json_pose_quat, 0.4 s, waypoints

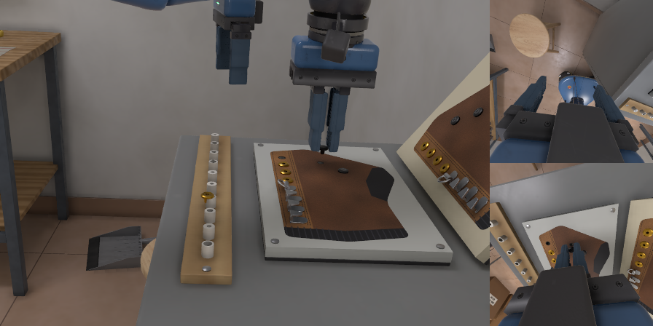R 617 -97 32, 0 0 -100, 98 -22 0, 11. L 566 203 49, 0 0 -100, 0 -100 0, 94. Base. Camera 350 -703 266, 25 89 -38, 97 -24 5
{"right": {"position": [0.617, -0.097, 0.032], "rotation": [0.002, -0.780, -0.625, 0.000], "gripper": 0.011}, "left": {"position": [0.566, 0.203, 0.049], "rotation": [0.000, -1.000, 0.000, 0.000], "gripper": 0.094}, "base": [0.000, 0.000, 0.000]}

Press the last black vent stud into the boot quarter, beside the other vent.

{"right": {"position": [0.616, -0.097, 0.023], "gripper": 0.000}}
